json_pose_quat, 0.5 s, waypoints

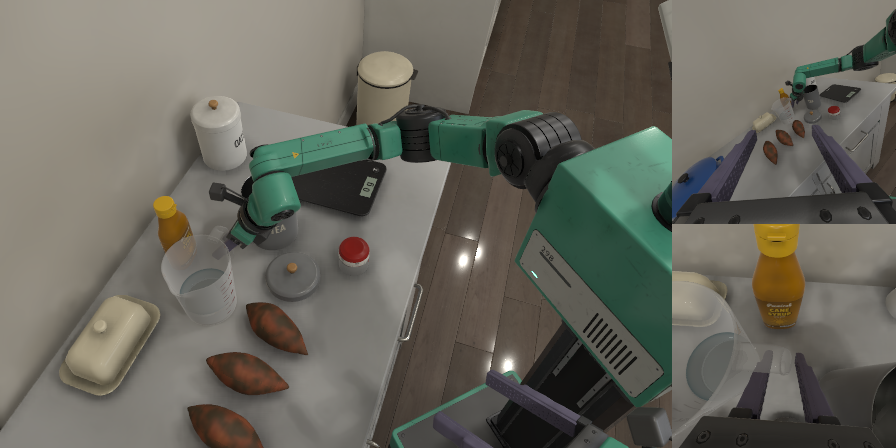R 495 -487 66, 42 -39 -82, -71 -70 -4, 32. L 348 53 371, 31 -89 -33, -93 -22 -29, 80. Camera 559 168 920, -27 -56 -79, -90 43 0
{"right": {"position": [0.495, -0.487, 0.066], "rotation": [0.101, 0.877, -0.373, 0.284], "gripper": 0.032}, "left": {"position": [0.348, 0.053, 0.371], "rotation": [0.258, 0.585, -0.569, 0.516], "gripper": 0.080}}

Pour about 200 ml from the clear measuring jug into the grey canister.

{"right": {"rotation": [0.101, 0.879, -0.372, 0.281], "gripper": 0.000}}
